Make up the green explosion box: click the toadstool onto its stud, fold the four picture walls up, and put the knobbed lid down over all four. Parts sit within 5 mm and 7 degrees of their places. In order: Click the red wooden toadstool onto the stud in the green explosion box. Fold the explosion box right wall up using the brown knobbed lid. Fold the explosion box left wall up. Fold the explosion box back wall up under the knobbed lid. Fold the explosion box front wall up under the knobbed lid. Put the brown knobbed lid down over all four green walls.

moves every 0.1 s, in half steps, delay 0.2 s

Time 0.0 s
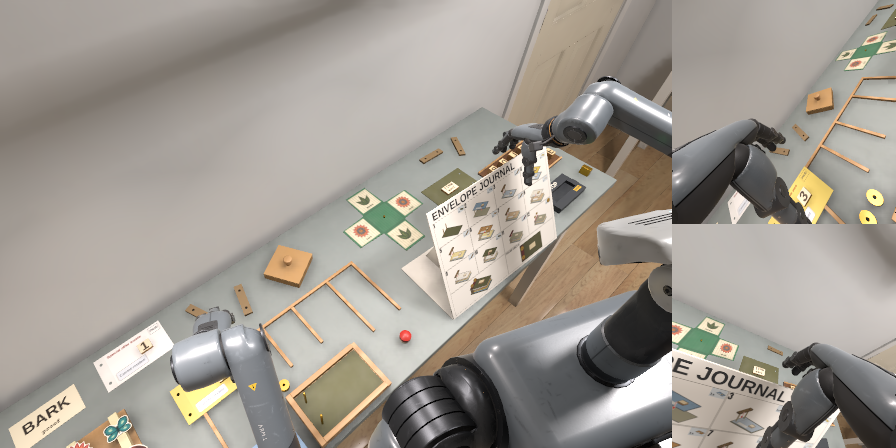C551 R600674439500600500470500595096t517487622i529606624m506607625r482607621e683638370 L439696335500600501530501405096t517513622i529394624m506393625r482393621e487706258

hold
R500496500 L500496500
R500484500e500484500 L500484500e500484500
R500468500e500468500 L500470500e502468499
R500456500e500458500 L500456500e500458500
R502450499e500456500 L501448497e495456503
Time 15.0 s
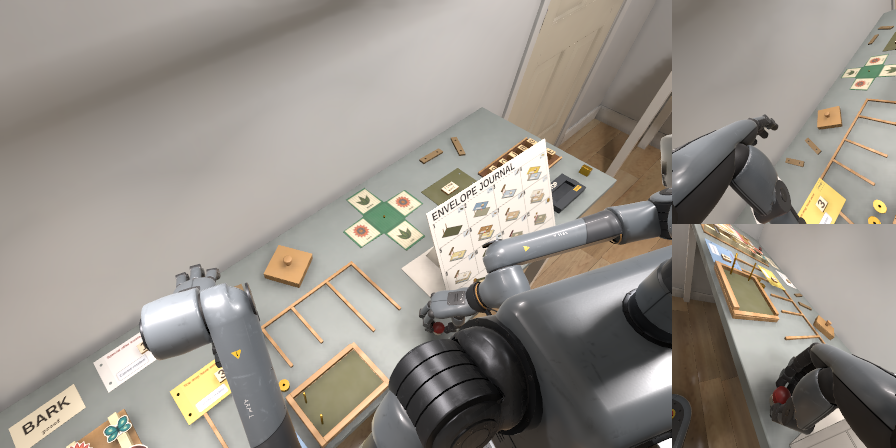C551 R553734363500600500403500524020t517528623i525566625m506565625r487541558e657654381 L439667335500600501530501405096t517537607i532370606m506369607r480370604e487677258

R458452503500504500500
R448448507500504500500
R445446509500504500500
R445438513500506500500e453494518
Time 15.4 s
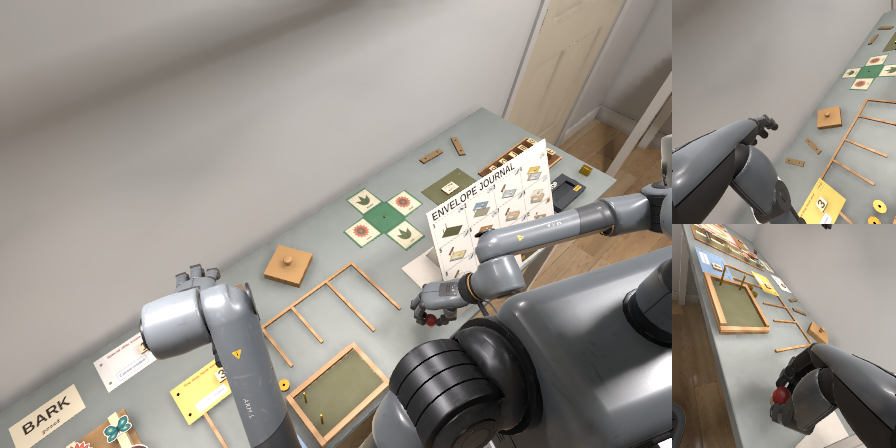C551 R546725364500600500403500526020t517528623i525565624m506565624r486542556e653653384 L439667335500600501530501405096t517537607i532370606m506369607r480370604e487677258

R448430518500506500500e457488518
R451424523500506500500e459480521
R454422529500506500500e456476520
R458422531500506500500
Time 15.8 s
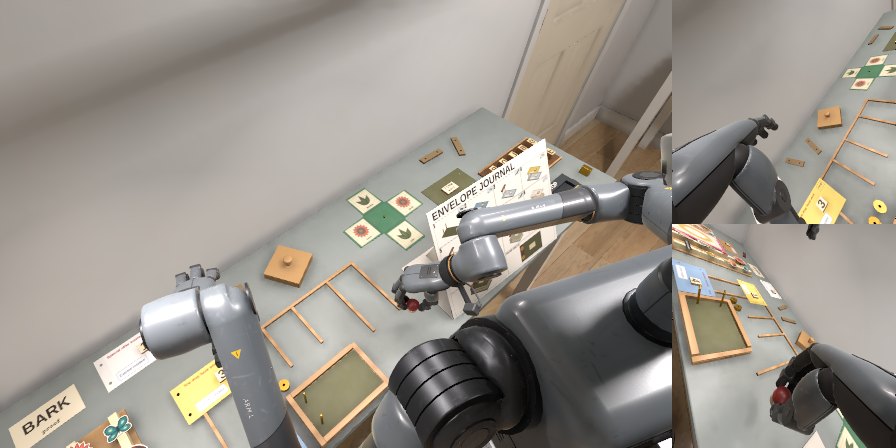C551 R534711367500600500405500530020t517528623i525565624m506565624r486542556e643651388 L439667335500600501530501405096t517537607i532370606m506369607r480370604e487677258

R463420535500506500500
R469418543
R474416547501504502500
R480416549501504502500
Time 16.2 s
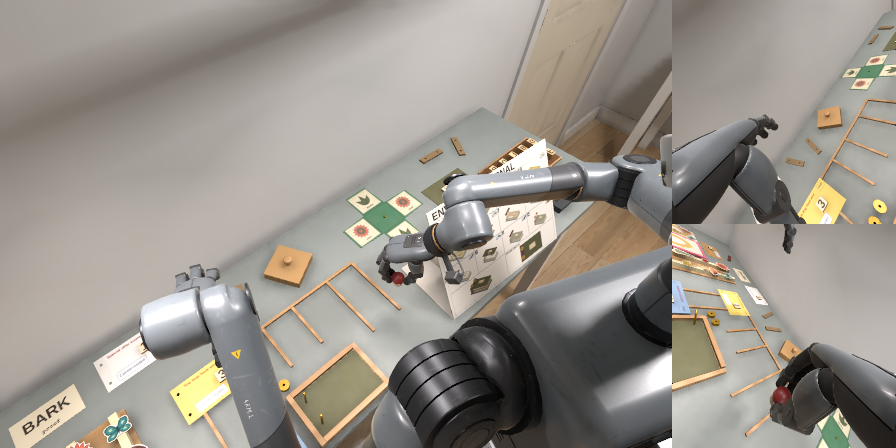C551 R525693375500600500406500534020t517528623i525565624m506565624r486542556e634644393 L439667335500600501530501405096t517537607i532370606m506369607r480370604e487677258

R482418552500504500500e485466511
R484422556500504500500e486472508
R487430558500506500500
R491440561502506499500
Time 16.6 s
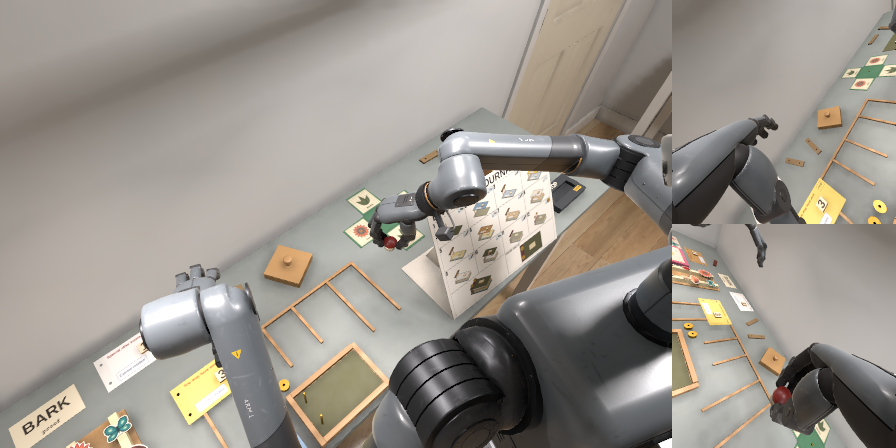C551 R521675386500600500407500537020t517528623i525565624m506565624r486542556e631636396 L439667335500600501530501405096t517537607i532370606m506369607r480370604e487677258

R494450559502506499500
R497464543500506500500
R499478526
R500490512
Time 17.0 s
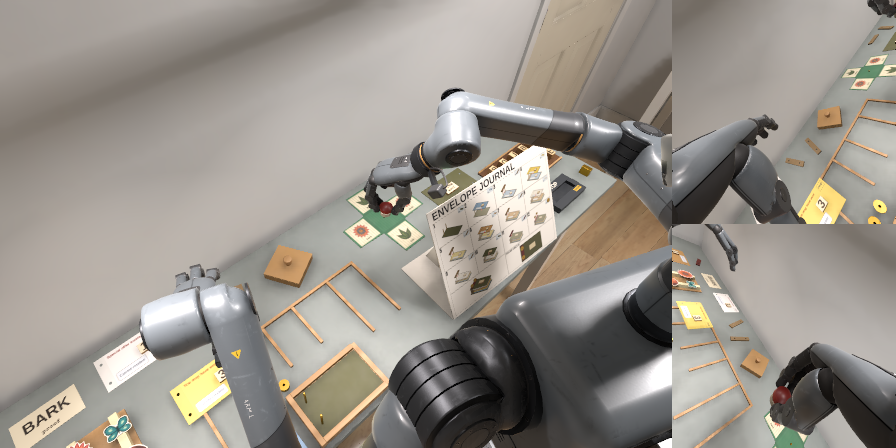C551 R519663398500600500409500541020t517528623i525565624m506565624r486542556e629629398 L439667335500600501530501405096t517537607i532370606m506369607r480370604e487677258

R500496504
hold
hold
B500500497
B500500489
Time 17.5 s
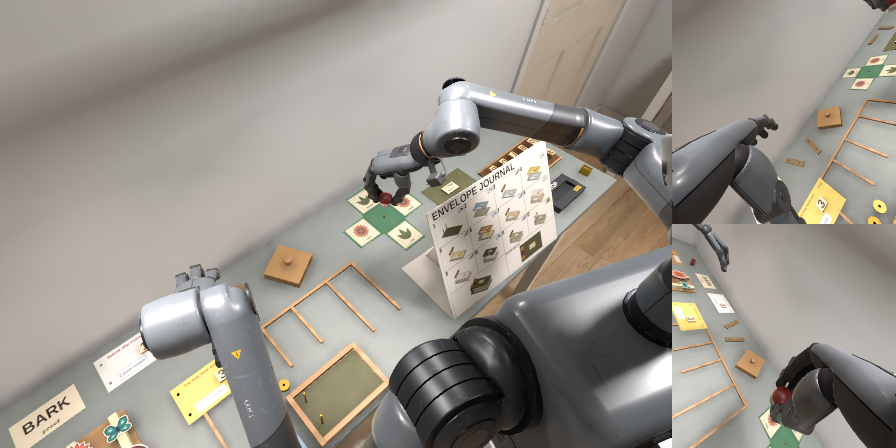C551 R519661401500600500409500542020t517528623i525565624m506565624r486542556e628628398 L439667335500600501530501405096t517537607i532370606m506369607r480370604e487677258

B500500476
R503500501 B500500463
L505498504 B500500451
B500500442
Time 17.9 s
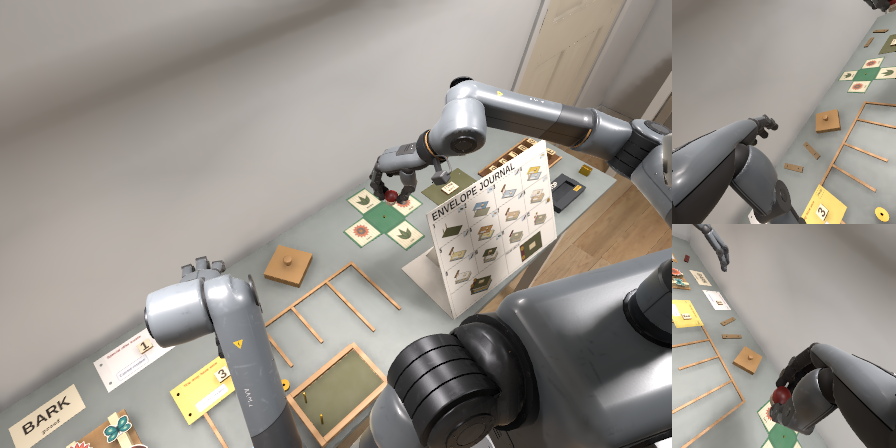C551 R523661403500600500411500546020t517528623i525565624m506565624r486542556e632628396 L441667341500600501526501403096t517537607i532370606m506369607r480370604e486677261

R504500502 B500500435
B500500430
R502500499500502500500 L500500500 B500500425
B500500422
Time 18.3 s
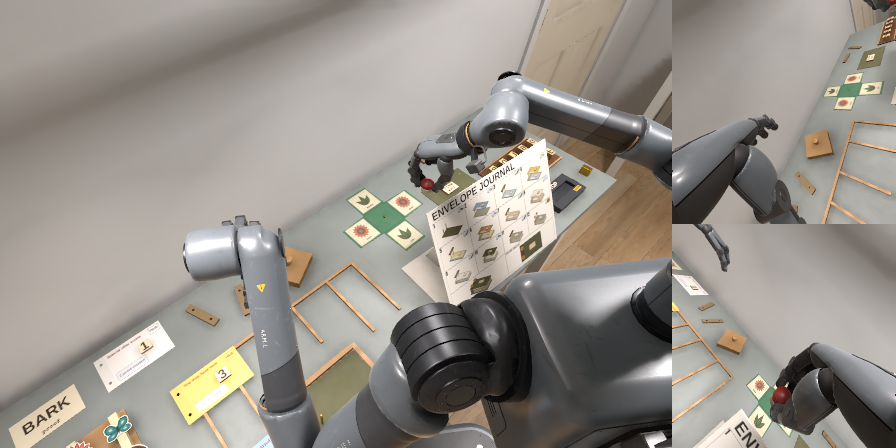C551 R545661412500600500421500561020t517528623i525565624m506565624r486542556e649628386 L454667366500600501509501400096t517537607i532370606m506369607r480370604e483677277

B500500422
B500500423
B500500428
B500500434
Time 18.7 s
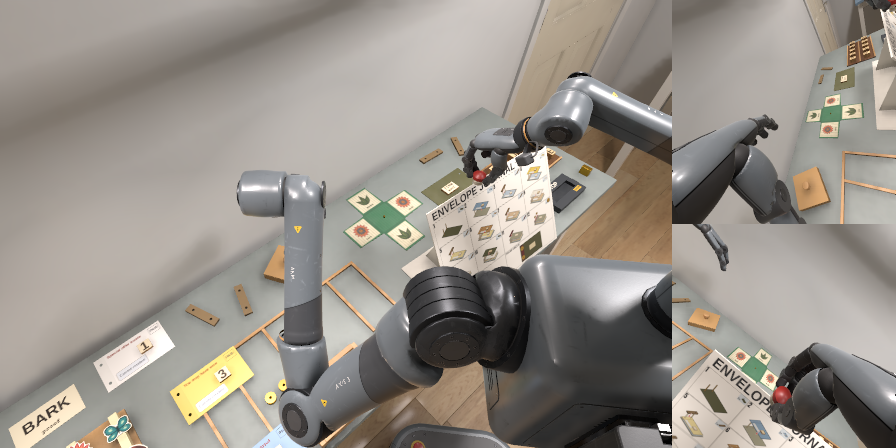C551 R575661416500600500438500578020t517528623i525565624m506565624r486542556e670628368 L475667393500600501485501401096t517537607i532370606m506369607r480370604e483677300

B500500442
B500500452
R497498499 B500500462
L497500499 B500500474
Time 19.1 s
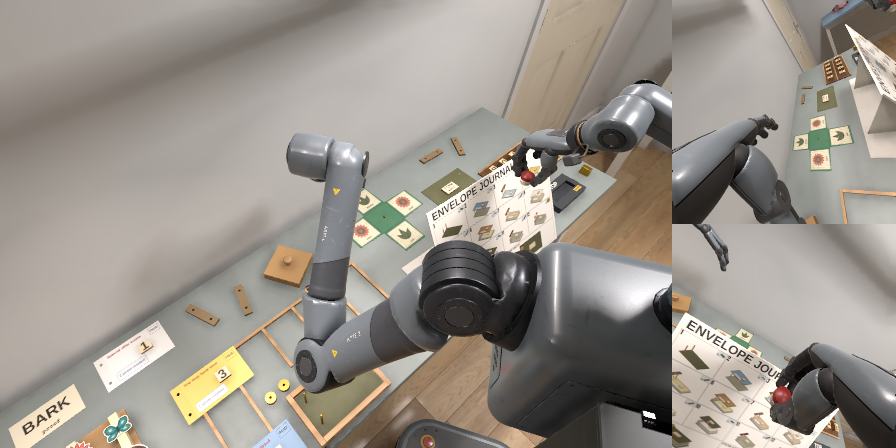C551 R600661415500600500454500589020t517528623i525565624m506565624r486542556e684628348 L497667411500600501467501406096t517537607i532370606m506369607r480370604e487677319

L496500498 B500500487
R496500500 B503500497
B514500501
R499500503500498500500 B528500501
